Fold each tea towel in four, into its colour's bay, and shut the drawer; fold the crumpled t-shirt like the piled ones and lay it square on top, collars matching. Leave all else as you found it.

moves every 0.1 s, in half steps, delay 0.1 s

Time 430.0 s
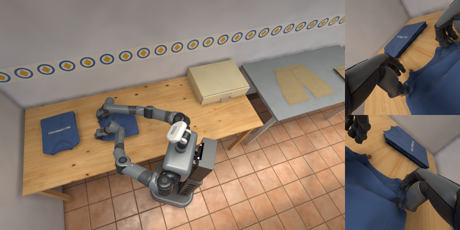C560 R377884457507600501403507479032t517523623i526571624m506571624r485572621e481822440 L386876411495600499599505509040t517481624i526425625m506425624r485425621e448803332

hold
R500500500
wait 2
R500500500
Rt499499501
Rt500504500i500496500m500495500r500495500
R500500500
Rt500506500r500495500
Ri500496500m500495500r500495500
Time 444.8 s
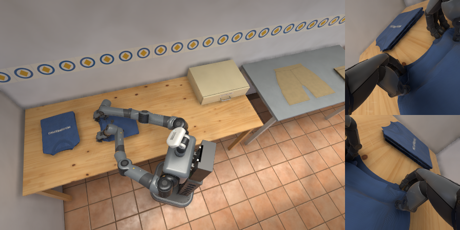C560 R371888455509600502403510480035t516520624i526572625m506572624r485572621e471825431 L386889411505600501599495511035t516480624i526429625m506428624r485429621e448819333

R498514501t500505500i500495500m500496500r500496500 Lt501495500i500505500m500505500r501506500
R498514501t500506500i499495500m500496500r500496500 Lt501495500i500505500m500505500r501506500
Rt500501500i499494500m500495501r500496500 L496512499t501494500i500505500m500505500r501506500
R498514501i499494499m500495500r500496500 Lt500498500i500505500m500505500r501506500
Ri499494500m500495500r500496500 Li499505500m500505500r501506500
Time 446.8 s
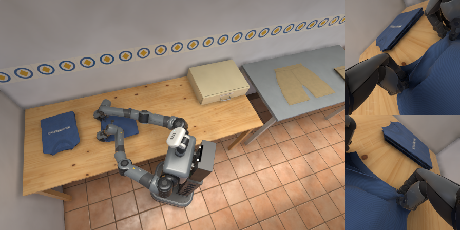C560 R371888455509600502403509480003t517529623i524547624m506549624r487548621e471824431 L386889411505600501599495511003t516471623i523453624m506450624r487453621e448819333

Rt505536484m500488495
Rt505537484
Rm500488494
hold
Rt505538484
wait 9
R499510496496500499500 L498502499499500502500
R502496501497500505500 L500492500498500506500
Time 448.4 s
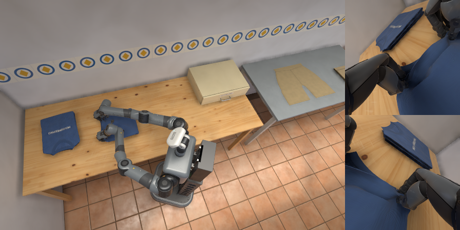C560 R371888455509600502403509480002t517530623i524548624m506549625r487548621e472825431 L386889411505600501599495511002t516470623i524452624m506450625r487453621e448819333

R506480508497502510500 L502480501498500508500
R515466514496502514500 L506468502498500508500m500513493
R517460507497502512500 L510460501498498508500
R516462502498502508500 L511462499498498506500
R514462502498500506500 L512462501498500506500
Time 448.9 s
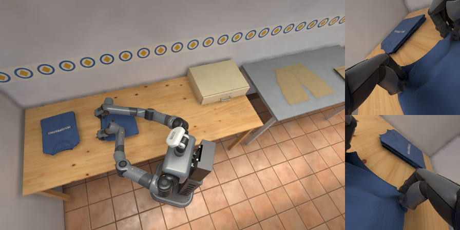C560 R373881456501600500402501481002t517531623i524549624m506549625r487548621e482837443 L388882411499600499599501512002t516470623i524452624m506451625r487453621e446816330

R515464506498500506500 L514464504498500506500
R517464507498500508500 L517464505499498504500e496474499
R519466507498500506500 L519464505499498504500
R517472505499500504500 L515470504
R512480501499500504500 L514480502499500502500
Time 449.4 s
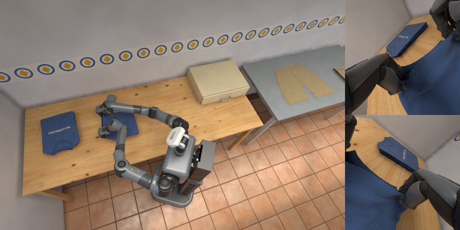C560 R377871458495600499402495481002t517531623i524549624m506549625r487548621e489840450 L391872412494600498599506513002t516470623i524452624m506451625r487453621e445810329

R506490502
L502498501
hold
Lt505464484
hold
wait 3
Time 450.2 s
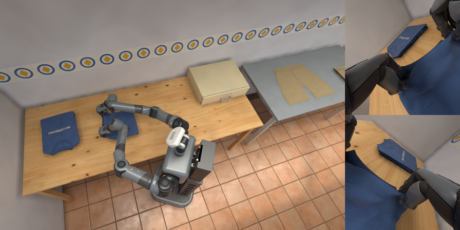C560 R378869458494600498402494481002t517531623i524549624m506549625r487548621e491841451 L392870412493600498599507513002t516469623i524451624m506451625r487453621e445809328

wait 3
R500496500 L500496500
R500486500e497490495 L500486500e500486500
R500472500e499476496 L500472500e500472500
R501462498e501462498 L501460498e500460500
R502452499e500456500 L502454499e499456498
R502444501e499452502 L502444499e499450498
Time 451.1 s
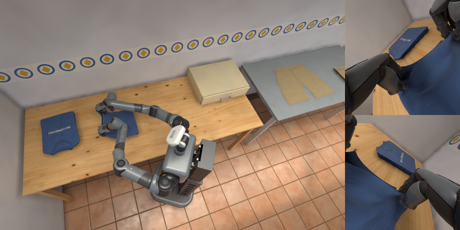C560 R378863458494600498402494481002t517531623i524549624m506549625r487548621e490836451 L392864412493600498599507513002t516469623i524451624m506451625r487453621e445803328

R500446500e498452501 L500448500e499452498
R500450500e498454501 L500450500e500454500
R500458500e500458500 L500458500e500458500
R500460500e500458500 L500460500e500458500
R500458500e500458500 L500460500e500458500
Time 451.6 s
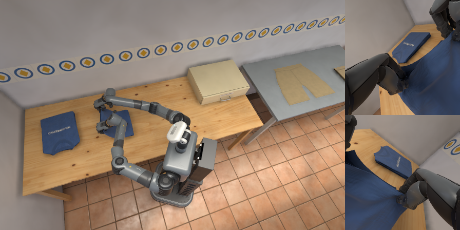C560 R378850458494600498402494481002t517531623i524549624m506549625r487548621e490824451 L392850412493600498599507513002t516469623i524451624m506451625r487453621e445791328

R500456500e500458500 L500458500e500458500
R500458500e500458500 L501456498e501460498
R501460498e500458500 L501458498e501460498
R501458498e500458500 L500458500e500458500
R502456501e500458500 L502458501e500458500
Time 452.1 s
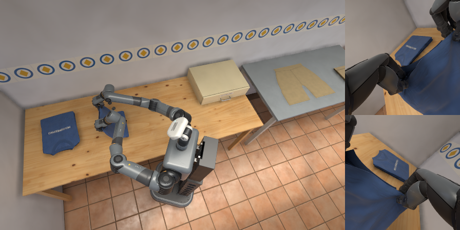C560 R378838458494600498402494481002t517531623i524549624m506549625r487548621e490813451 L392839412493600498599507513002t516469623i524451624m506451625r487453621e445780328

R502454501e500456500 L502456501e500456500
R500456500e500456500 L500456500e500456500
R501464498e501460498 L500464500e500460500
R500476500e501468498 L501476498e500470500
R500490500 Le500484500
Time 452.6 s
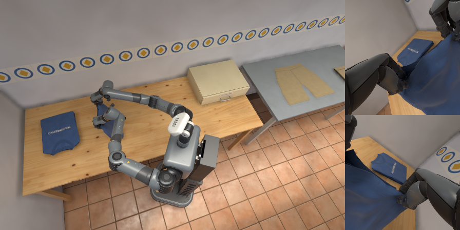C560 R378828458494600498402494481002t517531623i524549624m506549625r487548621e490801451 L393828412493600498599507513002t516469623i524451624m506451625r487453621e445768328

R500498500 L500498500
hold
L500496500
hold
hold
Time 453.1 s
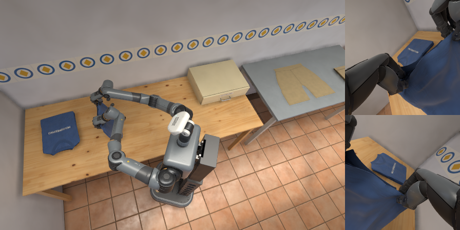C560 R378827458494600498402494481002t517531623i524549624m506549625r487548621e491799451 L392828412493600498599507513002t516469623i524451624m506451625r487453621e445766328

R510488501500498500500 L508488500501498502500
R519478505499496502500 L515478504
R531466508499494502500 L525466507
R539460510499492502500 L531460506499498502500
R541456511499492502500 L535456507
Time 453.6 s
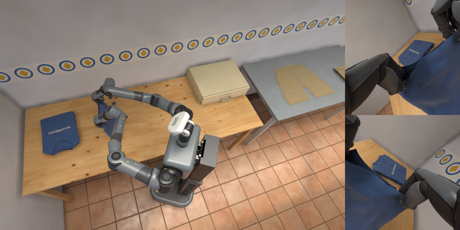C560 R383822459493600498403493478002t517531623i524549624m506549625r487548621e493800453 L396823413492600499599508514002t516469623i524451624m506451625r487453621e445765328

R541458509499492502500 L535458507499498502500
R541460509499494502500 L533460507499496502500
R540460506499494502500 L533460507499498502500
R541460509498494501500 L535460507499500502500e503476505
R543460509498498501500 L536460505499500504500e503474503
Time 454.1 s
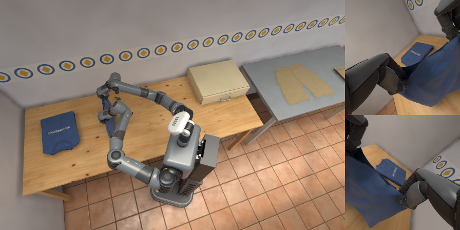C560 R394811461490600497405490471002t517531623i524549625m506549625r487548621e501801459 L405812415490599499598510516002t516469623i524451624m506451625r487453621e445760328

R544462507499502502500 L540460506499502504500e503476503
R546462506499504502500 L544462506499504502500e502482501
R547462504499504502500 L547462504499506502500e501482496
R547464504499504502500 L543464501499506502500e501480496
R545464502498504501500 L533464499499504502500
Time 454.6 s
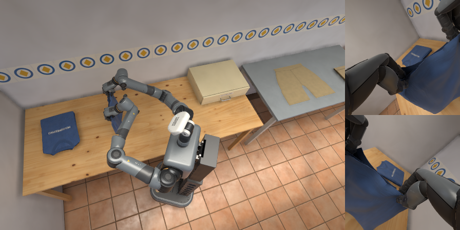C560 R406801463488599497404487474002t517531623i524549625m506549625r487548621e510802464 L416802417487599499598513512002t516469623i524451624m506451625r487453621e446754328

R544464497498506501500 L526466495499506502500
R542466490499510502500 L518466486500510500500
R539466486500514500500 L510468478500514500500
R532472482500514500500 L506472477500514500500
R524480480500512500500 L506480479500512500500t505464484
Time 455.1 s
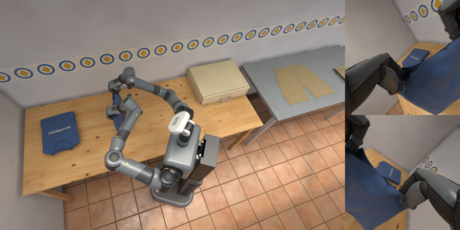C560 R417792461486599498403486483002t517531623i524549625m506549625r487548621e517802467 L421793413485599500599515504002t516469623i524451624m506451625r487453621e445749323

R513490489 L503490488
hold
hold
hold
R501498498
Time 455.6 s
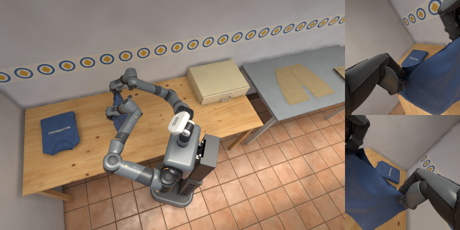C560 R419790459486599498402486487002t517531623i524549625m506549625r487548621e519803468 L422791412486599500599514500002t516469623i524451624m506451625r487453621e444748319

B500500503
B500500512
B500500527
R497500497e504490507 L499498496 B500500542
Re502492507 B500500555
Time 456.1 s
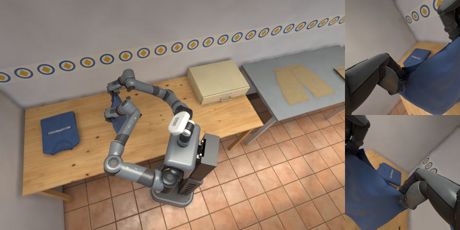C560 R414790453486599497403485482002t517531623i524549625m506549625r487548621e515803467 L419791406485599499599515505002t516469623i524451624m506451625r487453621e445748316

R498498493 B500500564
R500498494 L500500494 B500500570
B500500574
Re495504495 B500500575
B500500573
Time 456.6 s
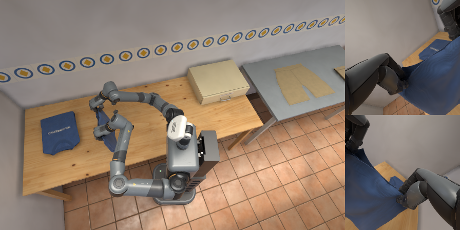C560 R392790416487599494410486458002t517531623i524549625m506550625r487548621e488802457 L409791371486599496595514529002t516469623i524451624m506451625r487453621e455749292

B500500567
B500500559
B500500548
B500500535
R503498505 L501498504 B500500520
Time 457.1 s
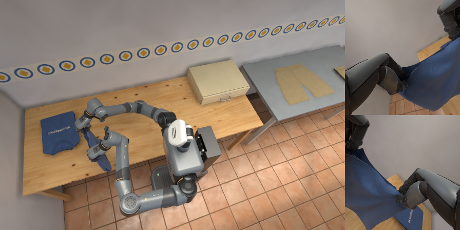C560 R381790379489599492422486439001t517532623i524549625m506549625r487548621e464802439 L407791340487599493586514549002t515469623i524451624m506450625r487453621e471749272

L500498506 B501500507
R500500506 B505500500
B513500499
B522500499
B531500500
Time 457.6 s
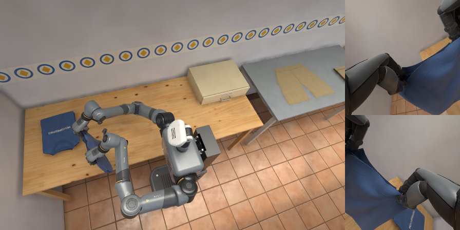C560 R378790376488599491423485438001t517532623i524549625m506549625r487548621e459802435 L405790337487599493585515551002t515469623i524451624m506450625r487453621e472749269

L491504495 B538500500
B545500501
B551500501
B556500501
R498500499 B560500500
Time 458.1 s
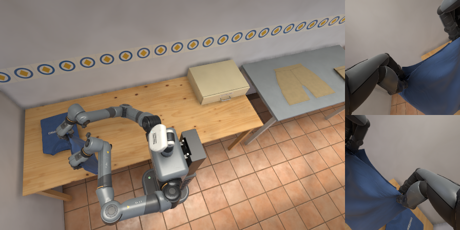C560 R355790368489599491423486438001t517532623i524549625m506549625r487548621e439802429 L382791329487599493585515551002t515469623i524451624m506450625r487453621e451749263

B563500500
B566500501
B567500501
B566500501
B565500500
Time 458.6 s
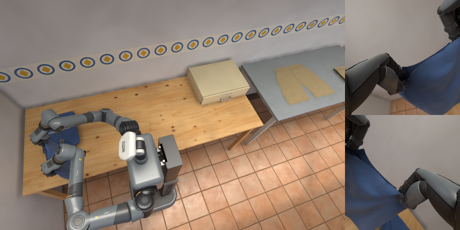C560 R322790357489599491423486437001t517532623i524549625m506549625r487548621e406802418 L349791318487599493585514551002t515469623i524451624m506450625r487453621e419749252

B563500500
B559500500
B554500500
B549500500
B543500500
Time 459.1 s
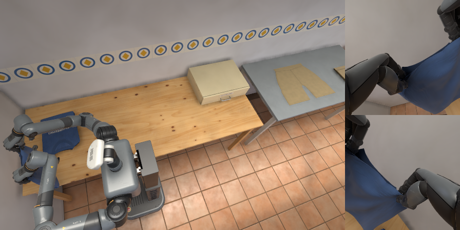C560 R291791347489599491423486437001t517532623i524549625m506549625r487548621e375802408 L318791308488599493585514551002t515469623i524451624m506450625r487453621e388749242

B536500501
B528500501
B520500500
B511500500
B504500499
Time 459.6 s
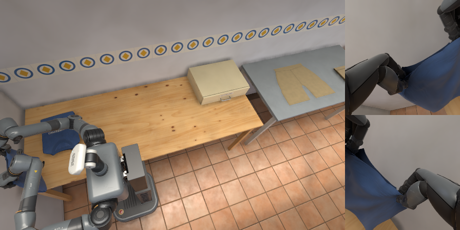C560 R275791342489599491423486437001t517532623i524549625m506549625r487548621e357802402 L303791303488599493585514551002t515469623i524451624m506450625r487453621e371749236

B500500493
B501500484
B502500474
R497502503 B503500465
R497502505 L497502503 B503500457
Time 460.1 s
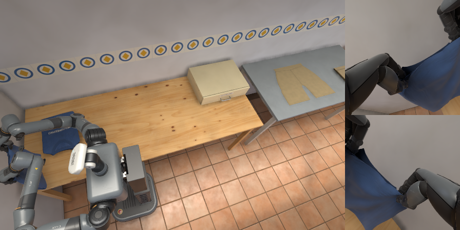C560 R277790350488599492420486441001t517532623i524549625m506549625r487548621e359802405 L302791310487599494587515547002t515469623i524451624m506450625r487453621e366749239

B504500450
R505498503500502500500 B505500443
B506500437
L499498502500502500500 B506500431
L499500502 B506500427
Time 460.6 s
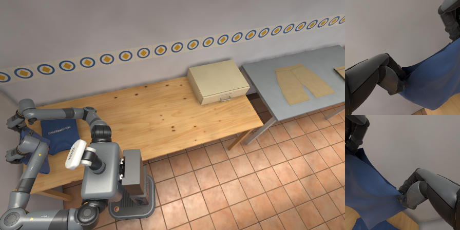C560 R286790384487599494410486460001t517532623i524550625m506550626r487548621e376802419 L302791339486599496595515528002t515469623i524451624m506450625r487453621e351749255

R499498502 B506500422
B507500419
B507499416
L502498501 B507499415
B507499416
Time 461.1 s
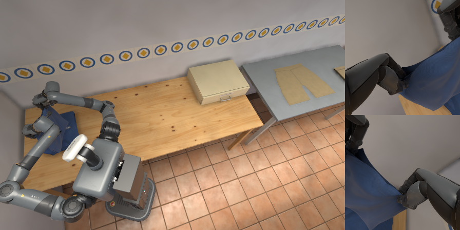C560 R309790426486599498402486488001t516532623i524550625m506550626r487548621e405802433 L311791378486599501599514498002t516469623i524451624m506450625r487453621e334749283

B507499418
B507499420
B507500423
B506500427
B506500432
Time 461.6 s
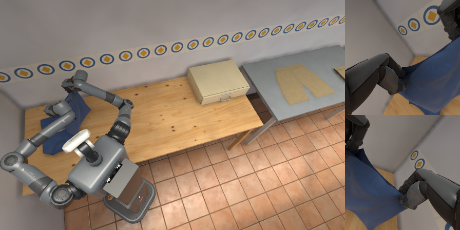C560 R344790460486599502402486517001t515532623i524549625m506550626r487549621e439802438 L332791414486599505594514469002t516469623i524451624m506450625r487453621e325749316

B505500438
B505500445
R499500498 B504500452
B504500460
R497500497 L497500497 B503500469
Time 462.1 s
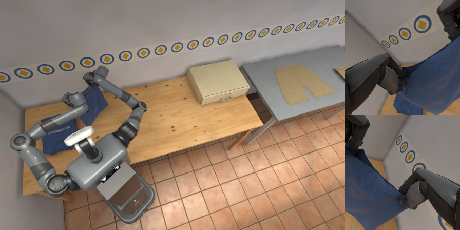C560 R374790477487599505408486537002t514532623i524549625m506550626r487549621e463802436 L353791435488599508586514450002t516469623i524451624m506450625r487453621e326749342

Lt505464484 B502500477
B501500486
R497498497m500486492 L497498495
hold
R499498498t507536484
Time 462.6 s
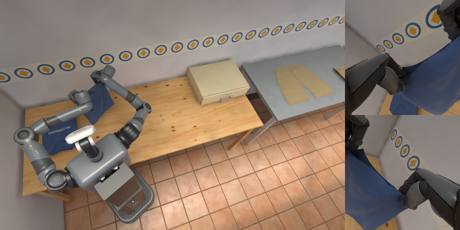C560 R383790481487599506411486543001t514532623i524549625m506550626r487549621e471802434 L359791439488599508582515445002t516469623i524451624m506450625r487453621e327749350

hold
hold
hold
hold
hold
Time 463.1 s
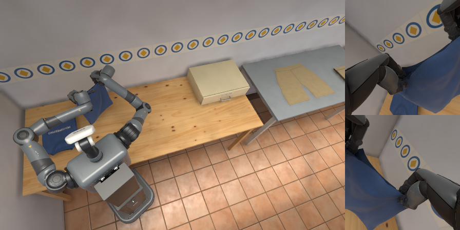C560 R382790481487599506411486543001t514532623i524549625m506551626r487549621e471802434 L359791439488599508582514445002t516469623i524451624m506450625r487453621e327749350

hold
hold
hold
hold
hold
hold
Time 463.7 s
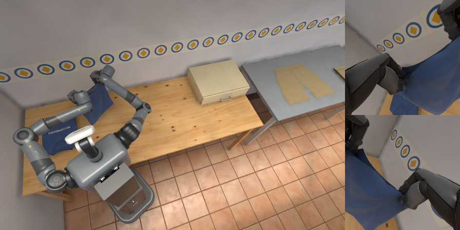C560 R382790481487599506411486543001t514532623i524549625m506551626r487549621e471802434 L359791439488599508582514445002t516469623i524451624m506450625r487453621e327749350

hold
hold
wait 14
R488498497500502500500 L485500500500502500500
R476498496501506502500 L467500501502506501500
R462500494501510502500 L448500503501510502500
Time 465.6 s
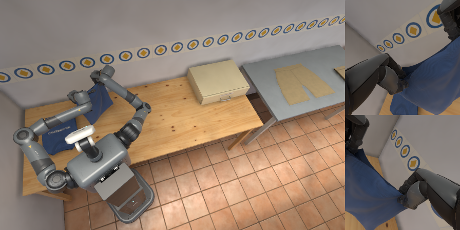C560 R382790481487599506411486543002t514532623i524549625m506551626r487549621e471802434 L358791439488599508582515445002t516469623i524451624m506450625r487453621e326749350

R451500491501510502500 L435500501501512502500
R446500492501512502500 L433498503501512502500
R448500492503512503500 L433500503501512502500
R452498493503512503500 L432498505503512503500
R453498492501512502500 L434498505503512503500e473502462
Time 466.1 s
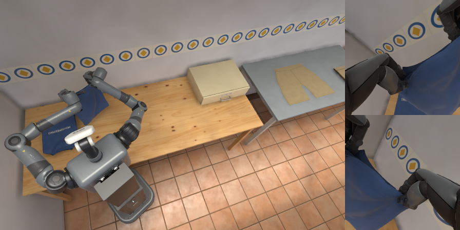C560 R369790479486599509416483552002t514532623i524549625m506551626r487549621e463802435 L342791441487599511576517437002t517469623i524451624m506450625r487453621e318750341

R449500490501512502500 L434500505501512502500e478498465
R447500490503512505500 L433500503501512502500
R449500490503512505500 L433500503502512501500
R449500490501512502500 L432498505504512501500
R449500490501512502500 L432498505503512503500
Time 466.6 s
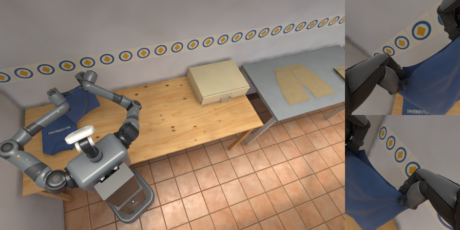C560 R355790477484598512423480560002t513532623i524549625m506551626r487549621e453801436 L324791442487598514568519429001t517469623i524451624m506450625r487453621e312751332

R449500490501512502500 L433498503503512503500
R449500490503512503500 L435500503501512502500
R447500490503512503500 L434500505501512502500e491500479
R447500490503512503500 L434500505503512503500
R447500490503512503500 L433500503503512503500
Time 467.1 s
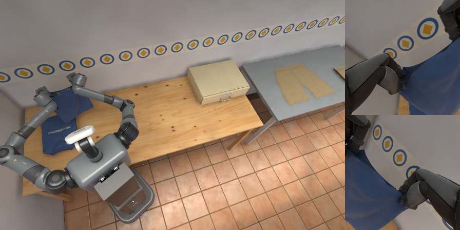C560 R341791475484597516431478568002t513532623i524549625m506551626r487549621e440799436 L306792444487598517559522422001t517469623i524451624m506450625r487453621e309753326

R445502488503512503500 L433502503504512501500
R445504488503512503500 L434502505504512501500
R445504488503512503500 L432504505504512501500
R445504488503512503500 L434504505503512503500
R445504488503512503500 L435504503503512503500
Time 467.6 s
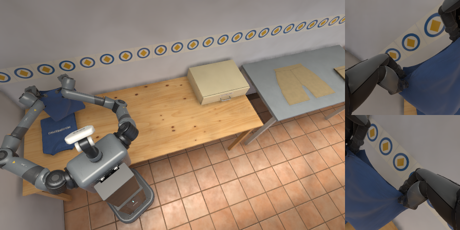C560 R326792473484597520439475575001t513532623i524549625m506551626r487550622e427796433 L287792446488597522550525417001t517469623i524451625m506450625r487453621e308756323

R445506488503512503500 L435506503503512503500
R443508487503512503500 L435506503503512503500
R443508487503512503500 L434506505504512501500
R443506487503510503500 L432506505504512501500
R445506488503510503500 L434506505503512503500
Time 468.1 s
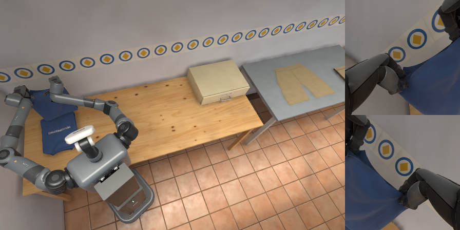C560 R311794470485596525449471581001t513532623i524549625m506551626r487550622e414791427 L269794447489596526540528413001t517468623i524451625m506450625r487453621e308758326

R456506488501510502500 L447504505503510503500
R467504491501508502500 L462502502501506502500
R483500495 L479500501501504502500
hold
hold
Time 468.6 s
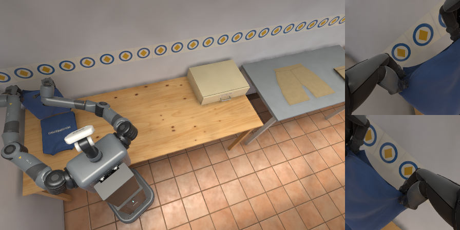C560 R300795468486595527455469584001t512532623i524549625m506551627r487550622e404786420 L257796448490595529532531411001t517468623i524451625m506450625r487453621e312761334

hold
hold
hold
hold
hold
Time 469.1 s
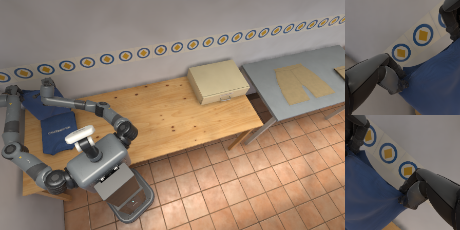C560 R300795468485595527455469584001t512532623i524549625m506551627r487550622e404786420 L257796448490595529532531411001t517468623i524451625m506450625r487453621e312761334

hold
hold
hold
hold
hold
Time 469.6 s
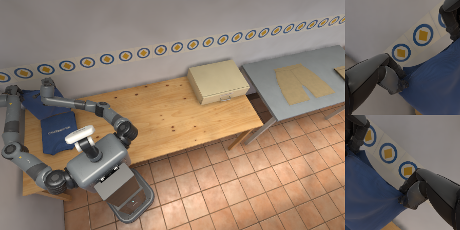C560 R300795468485595527455469584001t512532623i524549625m506551627r487550622e404786420 L257796448489595529532531411001t517468623i524451625m506450625r487453621e312761334

hold
R502498499
hold
R499500502502500501500 L500500500
R494504507504500501500 L495504505504500501500
R487510509507500504500 L489510511507500504500
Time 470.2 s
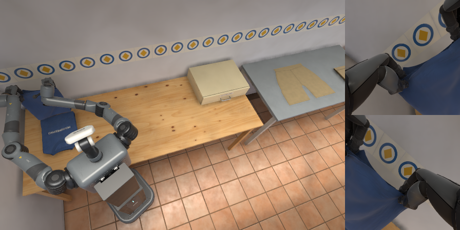C560 R300795468485595528455468584001t512532623i524549625m506551627r487550622e404786420 L257796449489595530532532411001t517468623i524451625m506450625r487453621e312761334

R484518512512500507500 L484518514513500506500
R484526514514500508500 L484526514515500506500
R489534511512500507500 L487532511513498506500
R493536504511500505500e508514502 L496536507511500505500e500518500
R498542501507500504500 L499542504
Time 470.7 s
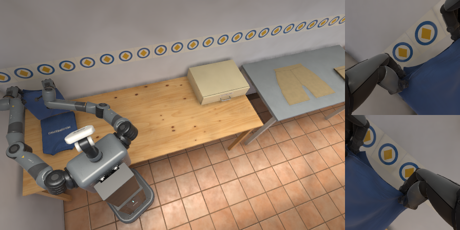C560 R296802472480590538457457580001t512532623i524549625m506551627r487550622e404789419 L253802452485591540531542415001t517468623i524450625m506450626r487453621e314766336

R502540501 L500538500504500501500
R506530493 L503528495
R508514484498500499500 L506514485498500499500
R515506469496500499500 L513508468496500499500
R520502458496502499500 L520506456496500499500
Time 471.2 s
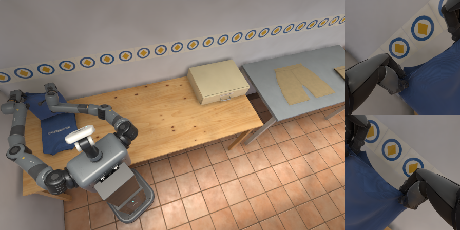C560 R297809470479590539458456579001t512532623i524549625m506551627r487550622e406793419 L254810451485590541531544415001t517468623i524450625m506450626r487453621e312770334

R523502452497502497500 L522504448496500499500
R522502450497500497500 L524504450497500497500
R520506456495500497500 L523508454497500497500
R519508460 L521508460495502497500e489492449
R519508461496500499500 L519508461e489490456
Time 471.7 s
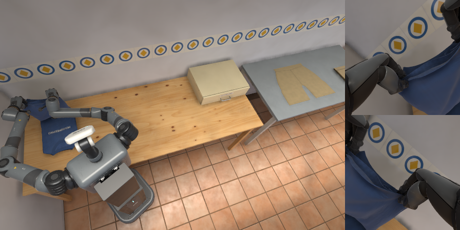C560 R303811458481592536457460581001t512532623i524549625m506551627r487550622e410799419 L259812438486592538532540414001t517468623i524450625m506450626r487453621e305770317

R519510461494500498500 L519510461496500499500
R519512461495500497500 L519512461494500498500
R517510461497500497500 L518510463
R518512463497500497500e509512498 L517514461497500497500
R518514463497500497500 L516514463497500497500
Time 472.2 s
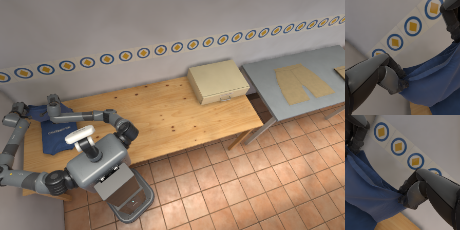C560 R307814447483593532456464582001t512532623i524549625m506551627r487550622e413804418 L264815428487593534532537413001t517468623i524450625m506450626r487453621e303769305

R518514465496500499500 L516516465494502498500
R516518463496500499500 L518518465494502498500
R516518465497500497500 L518520463496500499500
R516520465495500497500 L516522465496500499500
R516522465 L516522465496500499500
